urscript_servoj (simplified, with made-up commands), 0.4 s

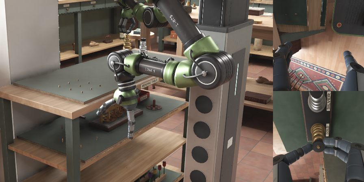R joints 25 48 62 -35 -91 -121, 661 -554 153, 0 2 -100, 0 100 2, 22, tips 0 -21 128, 12 18 130, -12 18 130. L joints -3 -51 143 0 -108 0, 176 215 -8, 39 -2 -92, -92 5 -39, 126, tips 0 75 145, 12 -74 147, -12 -74 147. Torso joints 577. Base. Camera -633 1328 565, 52 -80 -31, -83 -55 3
right: servoj([0.4288, 0.8339, 1.0902, -0.6124, -1.5943, -2.1160])
right: rq_move(210)
right: set_thumb([0.000, -0.021, 0.128])
right: set_index([0.012, 0.018, 0.130])
right: set_middle([-0.012, 0.018, 0.130])
left: servoj([-0.0552, -0.8978, 2.4887, 0.0000, -1.8907, 0.0057])
left: rq_move(0)
left: set_thumb([0.000, 0.075, 0.145])
left: set_index([0.012, -0.074, 0.147])
left: set_middle([-0.012, -0.074, 0.147])
set_torso([0.577])
set_base([0.000, 0.000, 0.0000])

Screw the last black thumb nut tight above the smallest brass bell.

right: servoj([0.4792, 0.7299, 1.2836, -0.2731, -1.3701, -2.7485])
right: rq_move(215)
right: set_thumb([0.000, -0.018, 0.127])
right: set_index([0.012, 0.016, 0.129])
right: set_middle([-0.012, 0.016, 0.130])
left: servoj([-0.0532, -0.8968, 2.4879, -0.0005, -1.8910, 0.0035])
set_base([0.000, 0.000, -0.0002])
